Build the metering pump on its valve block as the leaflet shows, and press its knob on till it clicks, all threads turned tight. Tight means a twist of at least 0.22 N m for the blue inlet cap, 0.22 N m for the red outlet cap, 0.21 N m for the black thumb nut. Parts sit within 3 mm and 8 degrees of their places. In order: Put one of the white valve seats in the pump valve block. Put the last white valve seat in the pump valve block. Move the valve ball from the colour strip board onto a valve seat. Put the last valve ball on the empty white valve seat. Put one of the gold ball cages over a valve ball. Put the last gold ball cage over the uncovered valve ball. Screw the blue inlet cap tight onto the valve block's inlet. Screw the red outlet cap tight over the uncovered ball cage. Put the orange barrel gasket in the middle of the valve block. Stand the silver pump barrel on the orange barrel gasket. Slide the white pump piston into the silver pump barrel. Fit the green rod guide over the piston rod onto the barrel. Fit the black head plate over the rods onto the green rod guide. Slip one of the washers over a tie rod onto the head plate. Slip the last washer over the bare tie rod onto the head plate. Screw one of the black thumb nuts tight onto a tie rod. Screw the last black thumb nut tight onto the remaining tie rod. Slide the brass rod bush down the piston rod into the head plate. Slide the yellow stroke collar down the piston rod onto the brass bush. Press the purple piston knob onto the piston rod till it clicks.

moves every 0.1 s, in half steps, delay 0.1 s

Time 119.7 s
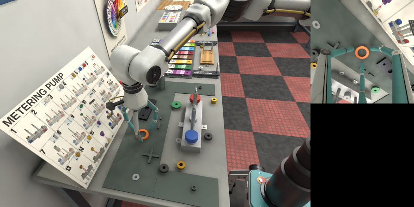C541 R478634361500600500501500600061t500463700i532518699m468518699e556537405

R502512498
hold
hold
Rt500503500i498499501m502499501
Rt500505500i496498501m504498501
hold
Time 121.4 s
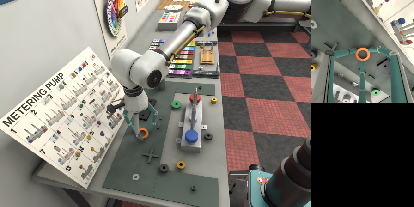C541 R478635361500600500501500600045t500474699i526515699m474515699e556539404

R508482498500498500500
R516460500500494500500
R536434503500490500500
R558416507500486500500e523424551
R578406510500482498500e534412563
R590402514500480498500e544406569
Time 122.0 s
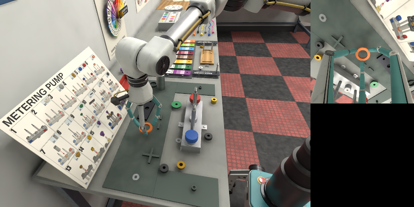C541 R484626362499600500496500600045t500474699i526515699m474515699e558531410

R598402514500480498500
R600402516500480498500
R600400514500480498500
R598400514500480498500
R598400514500480498500e561432555
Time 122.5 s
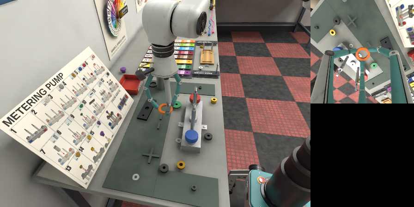C541 R503606365499600500481500598045t500474699i526515699m474515699e569512425

R598404514500482498500
R602418514500484498500
R600444512500488498500
R574508510
R544568505e498516520
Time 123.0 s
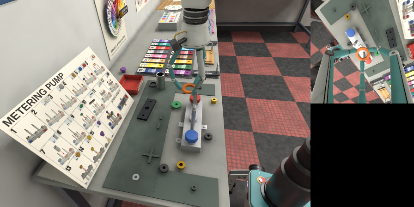C541 R525589369499600500469500595045t500474699i526515699m474515699e584498438

R516614500e472540505
R504626498e464546497
R502616496
R502598498
R502574498
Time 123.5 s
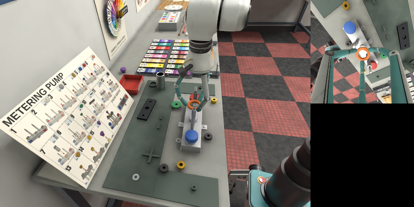C541 R527613369500600500469500595045t500474699i526515699m474515699e578506438

R502552498
R502532496
R502520498
Ri484493496
R500504498
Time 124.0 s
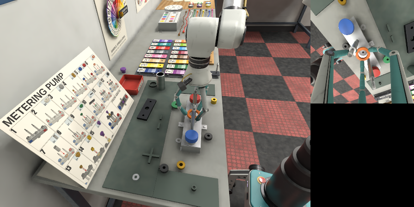C541 R527620369500600500469500595045t500474699i526515699m474515699e576509438

hold
R502500498
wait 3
R502506496
R502516496
R502524498
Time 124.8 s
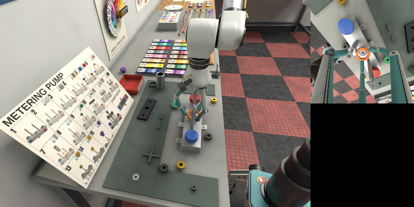C541 R527622369500600500469500595045t500474699i525515699m474515699e575510438

R502526498
R500524498
R502520498
hold
R502506498i485491496m515493496
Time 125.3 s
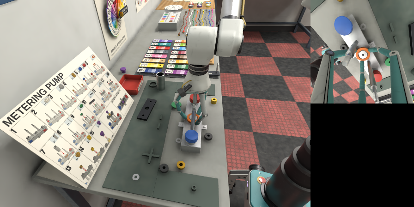C541 R527626369500600500469500595045t500474699i525515699m474515699e574513438

hold
hold
hold
Rt500507498i489494497m511494497
R500496498t500502499i496498499m504498499e500496496
Rt500499500i501500500m499500500
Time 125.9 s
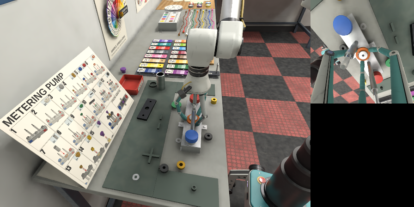C541 R527627370500600500469500595045t500474699i526515699m474516699e573513438

R500490496t500499500i501501500m499501500
R502468498t500498500i501501500m498501500
R502438498t500498500i502501500m498501500
R502404498t500493500i504502500m495503500
R502380496t500492500i504502500m496502500
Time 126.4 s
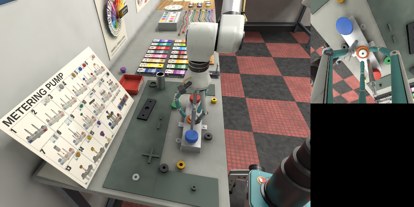C541 R527619370500600500469500595053t500470699i529517699m470518699e576509438

R500366496m498501500e538446503
R498364500
R490374520
R479396545502498498500
R462442579
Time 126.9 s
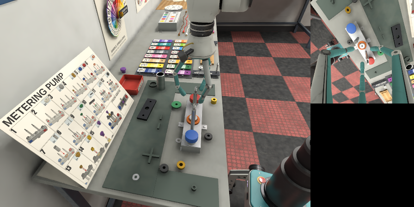C541 R526594372499600500469500595060t500463699i531518699m468519699e584499440

R452488601
R445524615e509536552
R443536619
R443538617
R443538617
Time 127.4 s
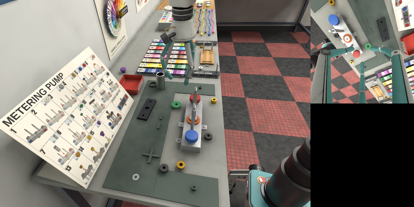C541 R516595393501600500469500595060t500463699i531518699m468519699e586504448

R445540617
R443538619e499546532
R445538617e497544526
R445536615e492544520
R450534603e490542514
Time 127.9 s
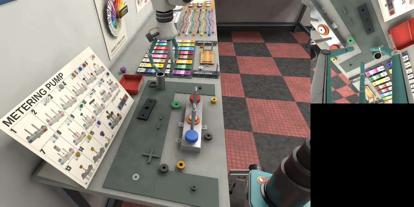C541 R503604420501600500469501595060t500463699i531518699m468519699e586515457

R458532591
R476530563
R493530536
R504524514
R508516504
